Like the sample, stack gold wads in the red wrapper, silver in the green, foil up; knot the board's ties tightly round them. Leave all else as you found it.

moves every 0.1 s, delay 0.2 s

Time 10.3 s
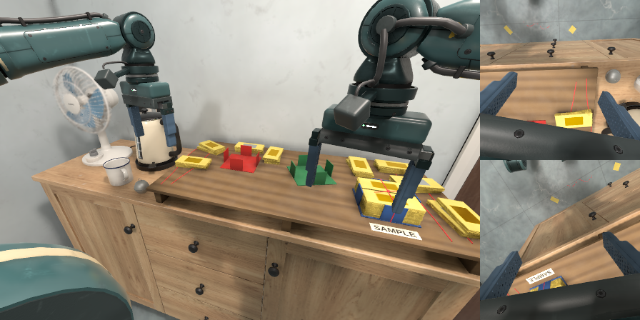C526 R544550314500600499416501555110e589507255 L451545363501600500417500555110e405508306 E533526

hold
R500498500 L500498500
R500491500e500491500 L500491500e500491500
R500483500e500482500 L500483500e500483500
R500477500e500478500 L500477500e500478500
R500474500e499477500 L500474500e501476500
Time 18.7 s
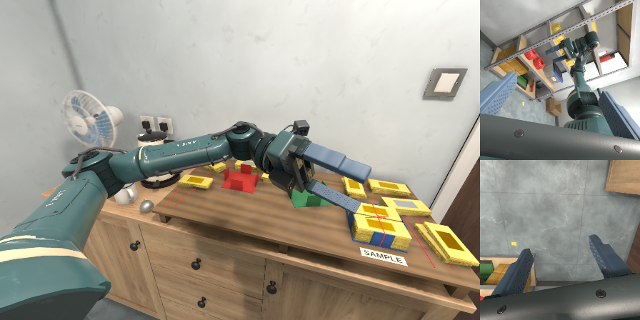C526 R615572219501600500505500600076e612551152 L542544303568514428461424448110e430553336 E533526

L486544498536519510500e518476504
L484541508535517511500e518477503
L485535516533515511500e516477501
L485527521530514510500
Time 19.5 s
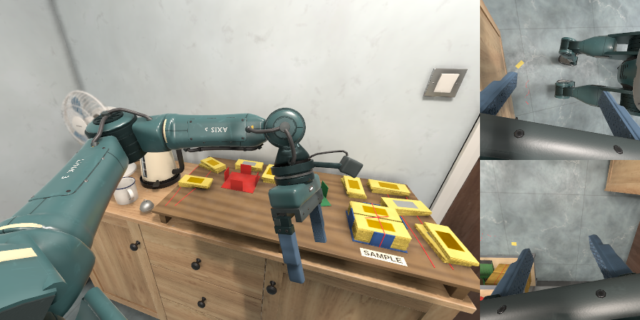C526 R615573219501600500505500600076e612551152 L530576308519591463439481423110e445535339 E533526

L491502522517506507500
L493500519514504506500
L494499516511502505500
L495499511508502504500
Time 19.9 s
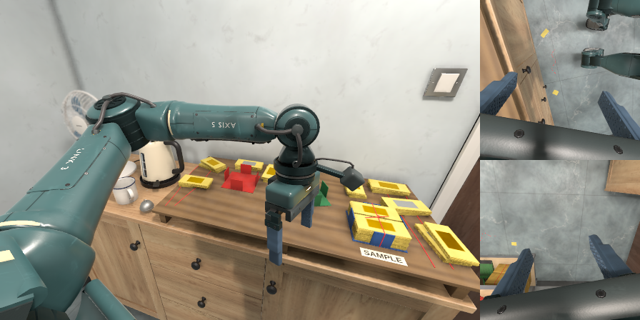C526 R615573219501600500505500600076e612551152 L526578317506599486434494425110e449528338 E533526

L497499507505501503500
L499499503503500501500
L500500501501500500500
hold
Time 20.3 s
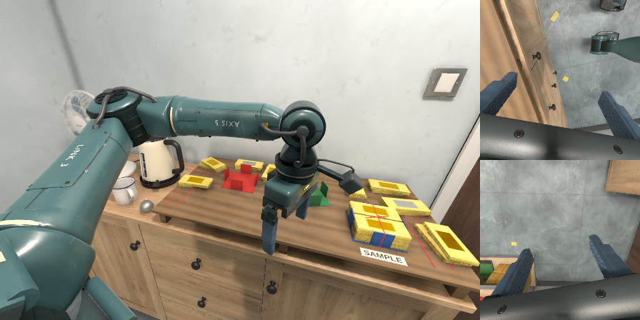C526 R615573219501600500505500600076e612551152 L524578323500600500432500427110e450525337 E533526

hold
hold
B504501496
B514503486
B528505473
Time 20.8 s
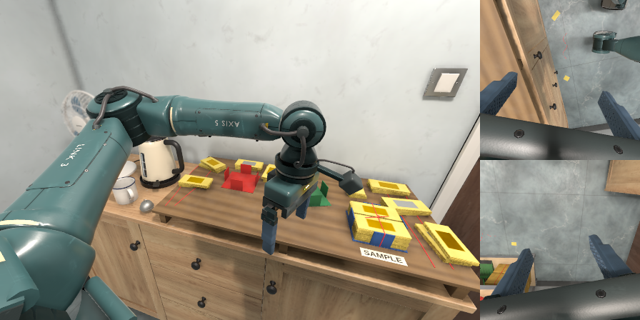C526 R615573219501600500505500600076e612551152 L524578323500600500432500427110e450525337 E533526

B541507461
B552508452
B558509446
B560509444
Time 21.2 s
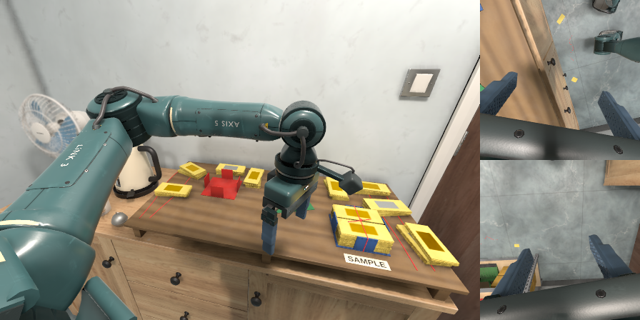C526 R615573219501600500505500600076e612551152 L524578323500600500432500427110e450525337 E533526

B558509444
B553508449
B544507458
B533505468
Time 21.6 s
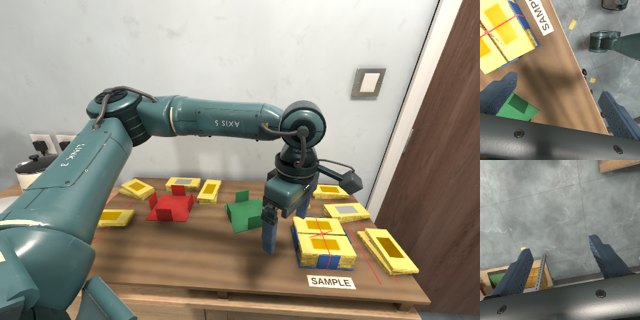C527 R615573219501600500505500600076e612551151 L524578323500600500432500427110e447525333 E533527

B519503481
hold
hold
hold
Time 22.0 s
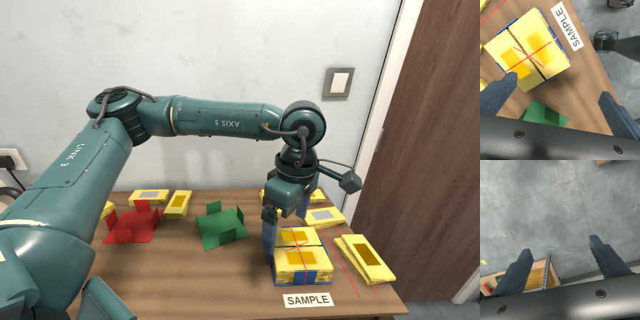C527 R615573219500600500505500600076e612551151 L524578323500600500432500427110e450525336 E533527

hold
hold
hold
hold
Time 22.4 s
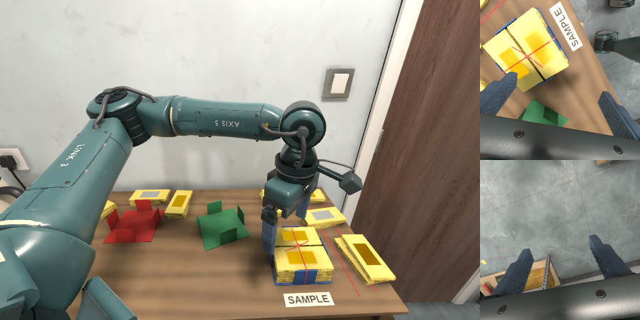C526 R615573219501600500505500600076e612551152 L524578323500600500432500427110e450525337 E533526

E501512
E504535
E507560
E508571
E506559
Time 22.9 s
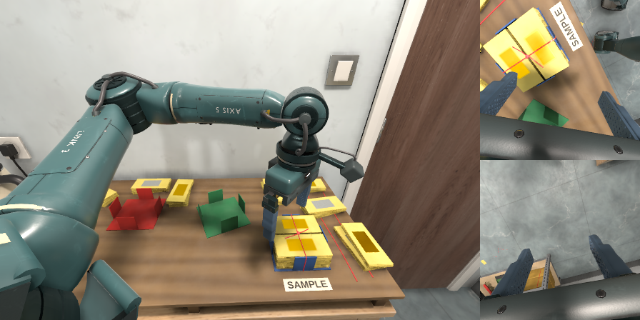C531 R615571219501600500506500600076e612550151 L525576323500600500431500427110e451523338 E533531

hold
hold
hold
hold
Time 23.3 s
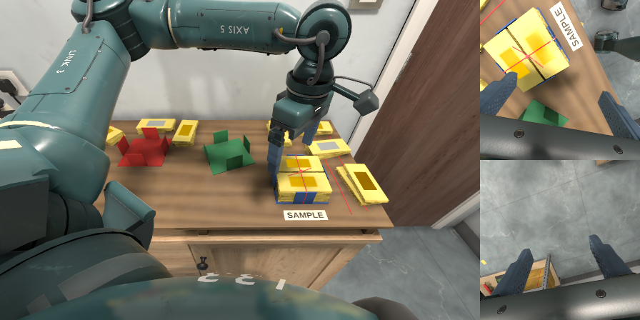C544 R614566217501600500509500600076e610544150 L527571324500600500429500429110e454518340 E535544

hold
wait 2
L513502500500505500466
L527505500500511500500
L540508499500516500500
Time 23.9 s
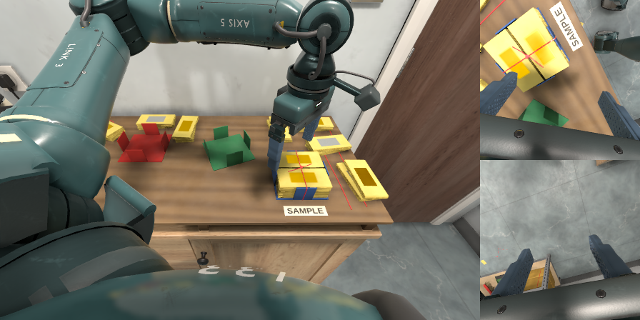C545 R615565218501600500509500600076e610544150 L528571324500600500429500430109e454518341 E535545

L548510499500519500500
L551513499500520500500
L551516500500520500500
L550519500500520500500
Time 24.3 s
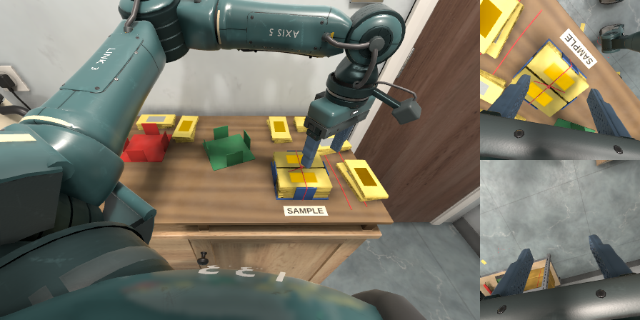C545 R614565217501600500509500600076e610544150 L546575324500600500414499450076e470520340 E535545

L548521500501519499500
L547524500501519499500
L545525500500518499500
L538522499500515499500
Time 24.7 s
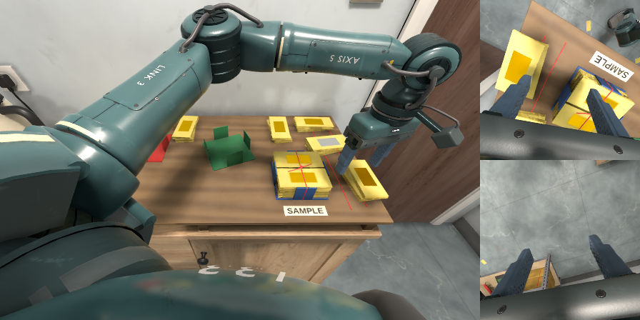C545 R614565218501600500509500600076e610544150 L565582324499600500404499473076e491526335 E535545

L529516500501511499500
L516509501501506500500
hold
hold
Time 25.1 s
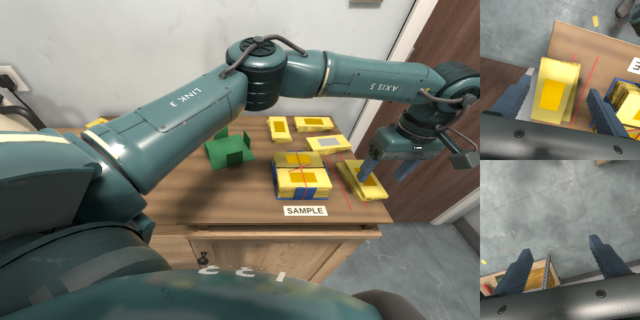C545 R614565218501600500509500600076e610544150 L581591323500600500400500496076e506533326 E535545

L499500500500500499500
hold
hold
L500511497500500501496
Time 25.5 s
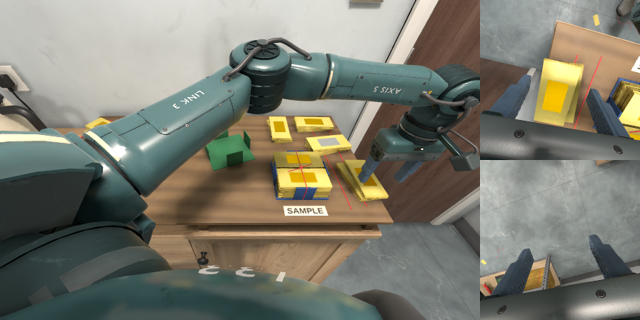C545 R614565218501600500509500600076e610544150 L583592323500600500400500498076e508533325 E535545

L501522495500499503500
L501525496
L500520498
L499512499
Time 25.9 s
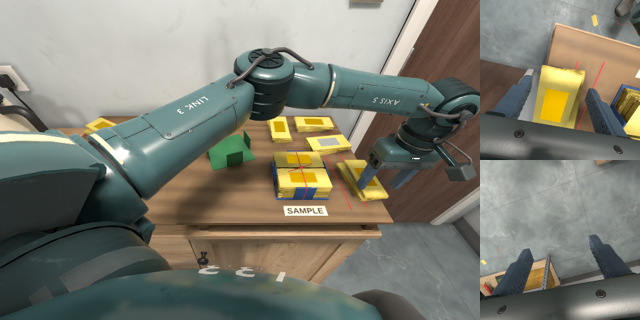C545 R614565217501600500509500600076e610544150 L583598322497600500400497497072e509536324 E535545

L499505500
L500501500
hold
L500500500500500500497
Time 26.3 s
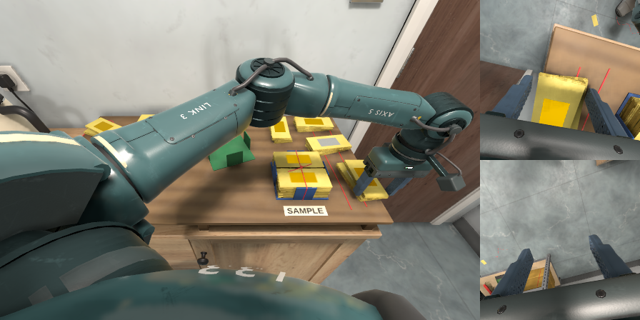C545 R614565218501600500509500600076e610544150 L583603322497600500400497497072e509539324 E535545

hold
L500500500500500500497
hold
L500500500500500500497
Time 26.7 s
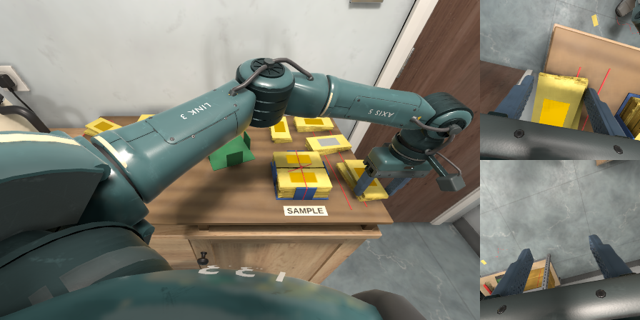C545 R614565218501600500509500600076e610544150 L583603322497600500400497497066e509539324 E535545

hold
L500500500500500500497
hold
L500500500500500500497
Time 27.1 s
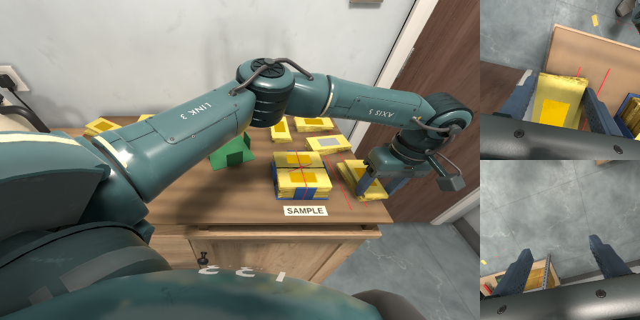C545 R614565218501600500509500600076e610544150 L583603322497600500400497497063e509539324 E535545

hold
L500500500500500500497
hold
L500497500500500500497
L500486500500500500497
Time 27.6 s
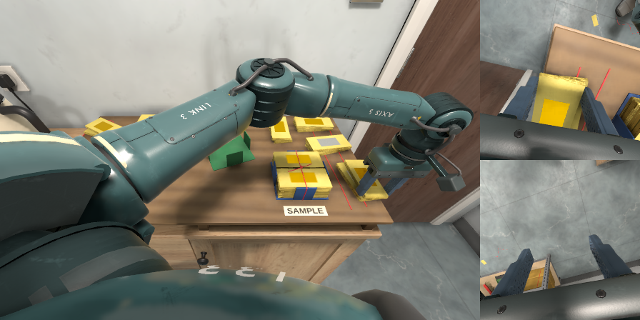C545 R614565218501600500509500600076e610544150 L583603322497600500400497497056e509539324 E535545

L499474501499500500497
L490466503499497500497
L479465507500493500497e478477515
L466475513499489500500e464481523
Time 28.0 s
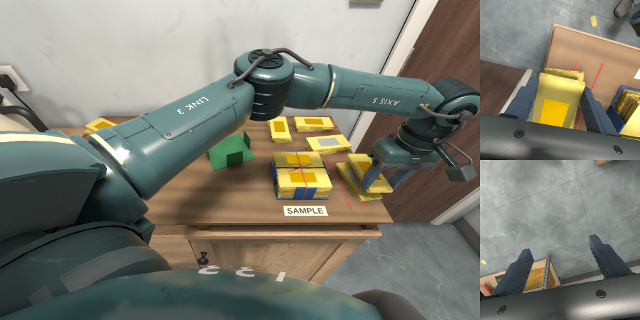C545 R614566218501600500509500600076e610544150 L582595322497600499400497496055e509536324 E535545

L455488517499486500497e454487527
L450494519498485499500
L448494519498485499500
L449494518498485500500
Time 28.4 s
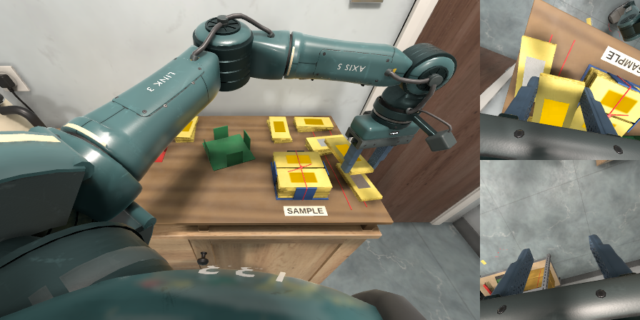C545 R614566217500600500509500600076e610544150 L566586328498600498402498479055e495528333 E535545

L450495518499484500500
L450496519499484500500
L449496519498485500500
L449497519498485500500
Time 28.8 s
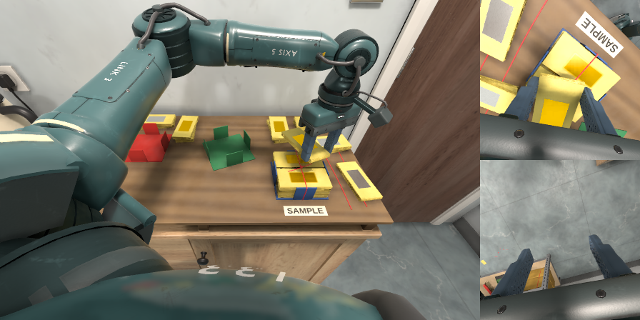C545 R614565218500600500509500600076e610544150 L544583336501600496410499457055e471527341 E535545

L449497519499485499500e447500497
L450498518499485499500
L450499518499484499500
L450500519499484500500
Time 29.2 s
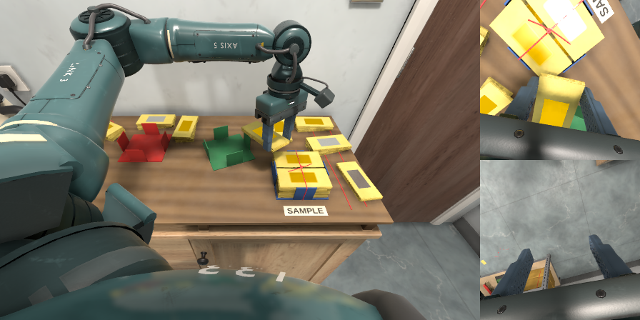C545 R614565217500600500509500600076e610544150 L521582345503600495422499437055e447527342 E535545

L449500520499485500500
L450500519500485499500
L449501519500484499500
L449502519499485499500
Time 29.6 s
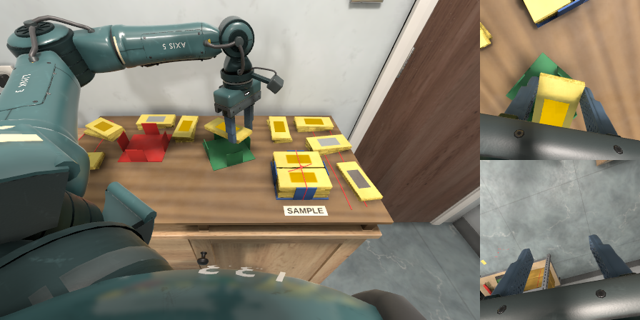C545 R614565217500600500509500600076e610544150 L502582352506600494437499422055e426530337 E535545

L450502519499485499500
L450503519500484500500
L450504519500485500500
L450505520500485499500
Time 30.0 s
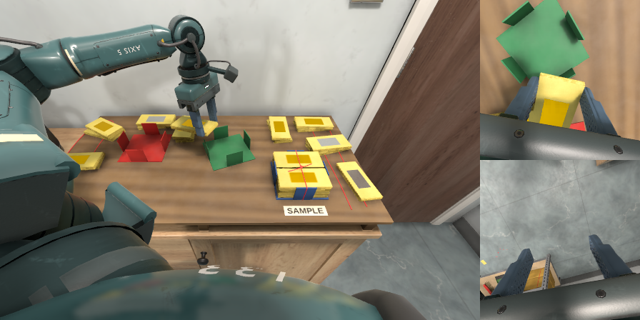C545 R614565217500600500509500600076e610544150 L480582360510599495457499410055e409535327 E535545

L450505520500485499500
L450505519500485499500
L451505518500485499500
L458504516500487499500
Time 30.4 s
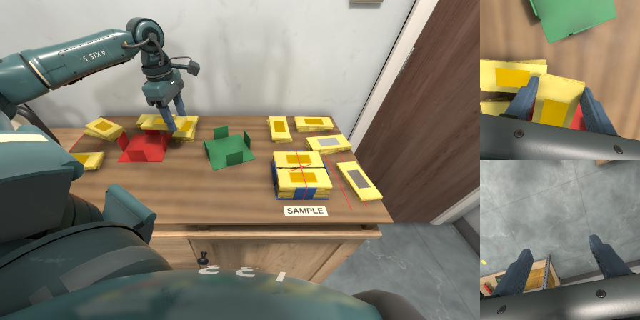C545 R614565217501600500509500600076e610544150 L455584370512599497482500402055e399539318 E535545

L469503512500490500500
L483502507
hold
L500500500501500500500
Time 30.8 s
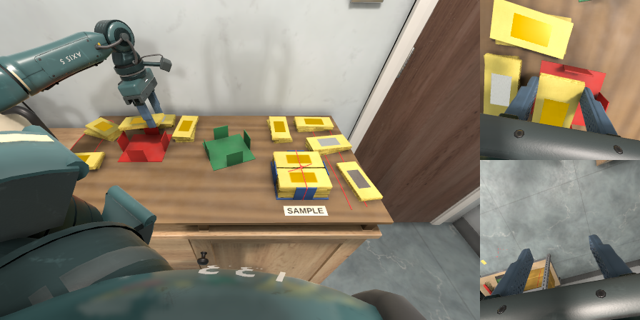C545 R615565217501600500509500600076e610544150 L440586376514599499499499400055e394541312 E535545

hold
hold
L504506499500499500500
L507511498
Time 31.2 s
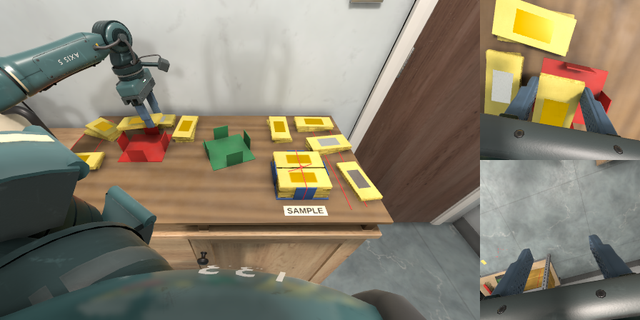C545 R614565218501600500509500600076e610544150 L438586377514599500500500400055e394541312 E535545

L505513498
L501511500
L498510501
L497510502
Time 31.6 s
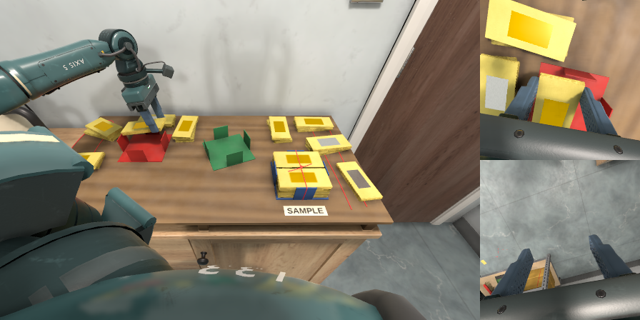C545 R614565218501600500509500600076e610544150 L440591376514599500500500400055e394541312 E535545

L498514501500500501500
L500518501500500502500
L500519501500500503500
L500517501500500505500
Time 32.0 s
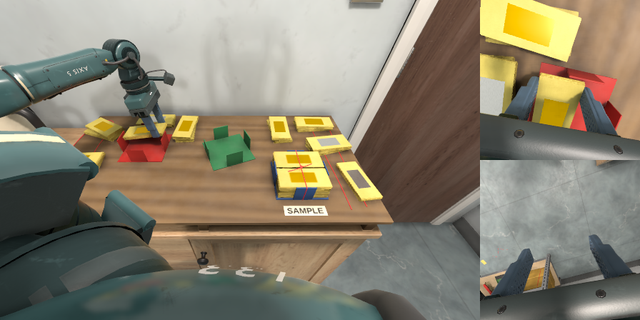C545 R614565218501600500509500600076e610544150 L439595377513599500501500400055e394541312 E535545

L500514500500500508500
L501511500500500509500
L500506501
L500503501500500502511
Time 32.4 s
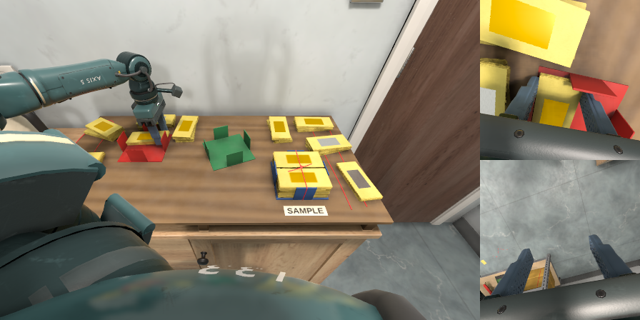C545 R614565218501600500509500600076e610544150 L439603377506600500501500400055e396541314 E535545

L500501500
hold
hold
hold
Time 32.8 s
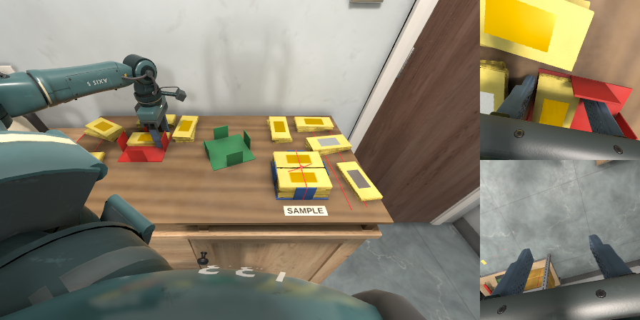C545 R614565218501600500509500600076e610544150 L440605377500600500501500400066e397541316 E535545

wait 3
L499500499
hold
L500500500
hold
hold
L500488500
L499475499500500500510
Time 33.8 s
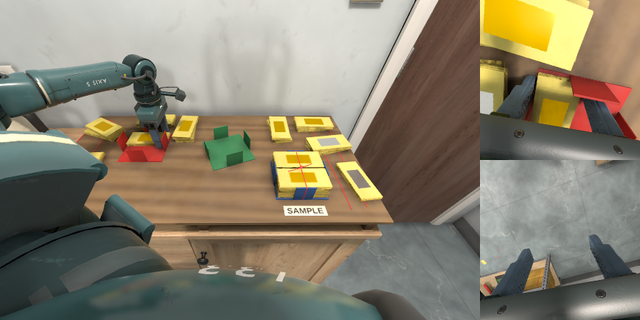C545 R614565218501600500509500600076e610544150 L439605377501600500501500400066e397541315 E535545

L496464497
L491460495
L477470487
L463484479500499500500
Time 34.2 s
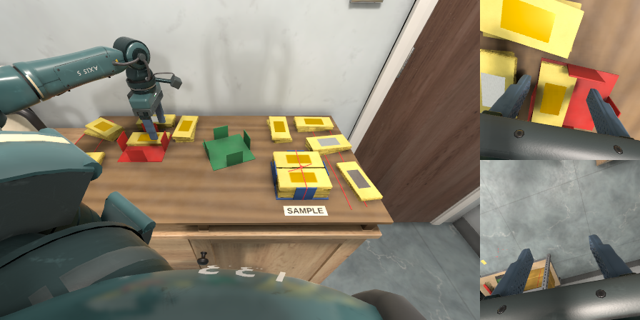C545 R614565218501600500509500600076e610544150 L438595376501600500501500400076e396541314 E535545

L457493475e480510464
L457497474
L457501475
L457503475
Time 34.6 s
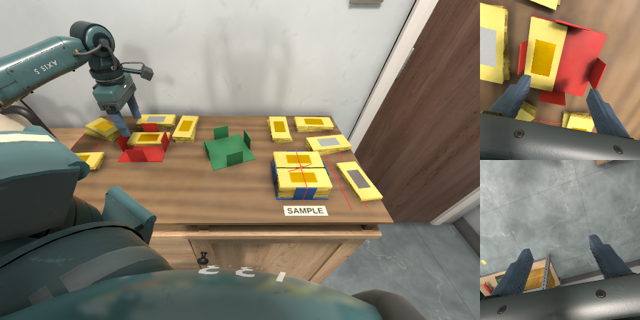C545 R615565218501600500509500600076e610544150 L422586367501600501501501400076e389543303 E535545

L457506475500499500500e489510464
L458508476
L466508480499499500500
L474507485499499501500
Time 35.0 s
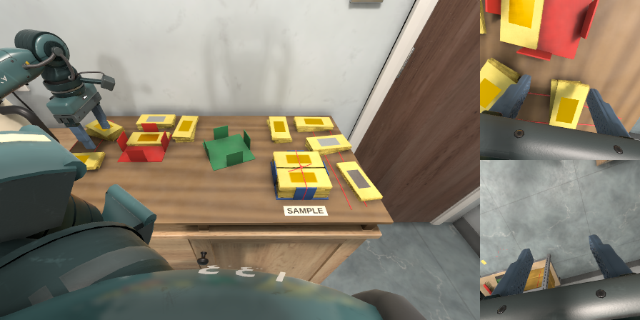C545 R614565218500600500509500600076e610544150 L406587358501600501502501400076e382547287 E535545

L486504492
hold
hold
hold
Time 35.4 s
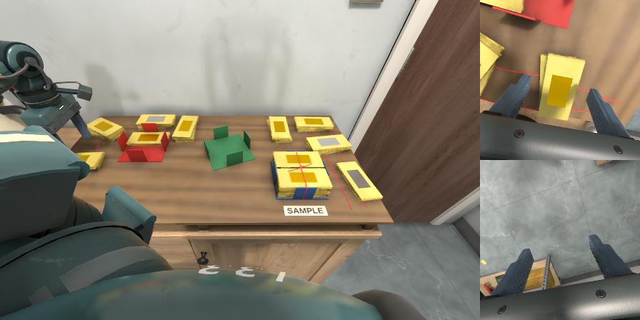C545 R615565218501600500509500600076e610544150 L394590351500600500503500400076e381548278 E535545

hold
L507507498500499500497
L512514497499497500500
L509518498
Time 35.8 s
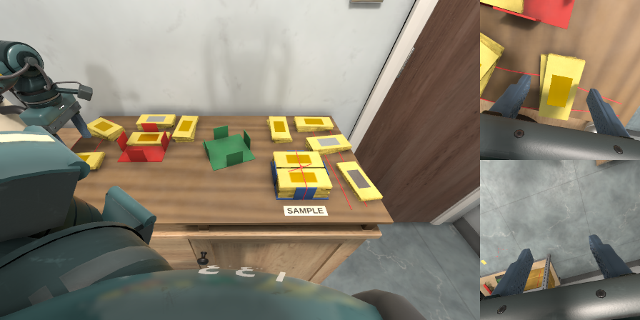C545 R614565218501600500509500600076e610544150 L395590351500600500503500400076e381548278 E535545

L504520499
L501520499
L500517499
L500511500
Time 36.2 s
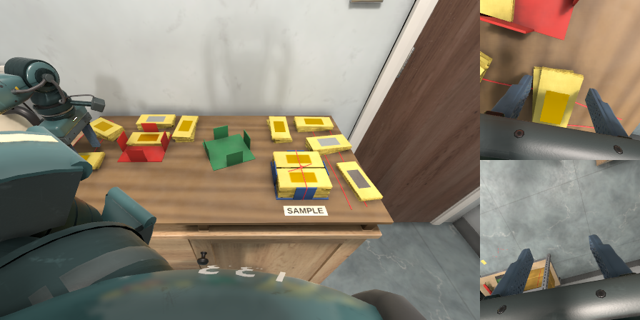C545 R614565218501600500509500600076e610544150 L398598350500600499506499400073e380548278 E535545

L500505500
hold
hold
L500500500500500500497
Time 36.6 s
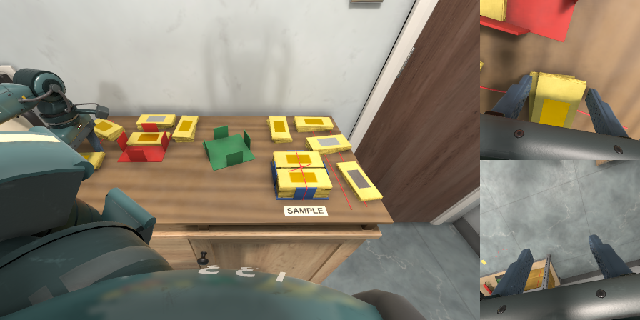C545 R614565218501600500509500600076e610544150 L398602350500600499506499400073e380548277 E535545

hold
L500500500500500500497
hold
L500499500500500500497
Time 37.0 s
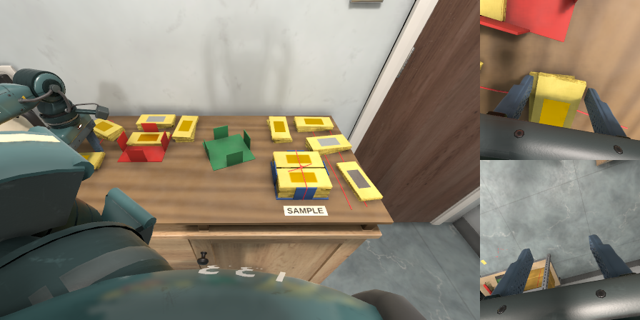C545 R614565218501600500509500600076e610544150 L398603350500600499506499400070e380548277 E535545

hold
L500500500500500500497
hold
L500500500500500500497
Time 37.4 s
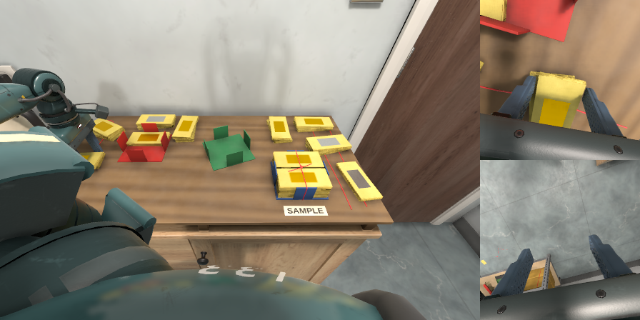C545 R614565218501600500509500600076e610544150 L398602350500600499506499400061e380548277 E535545

hold
L500500500500500500497
hold
L500498500500500500497
L500488500
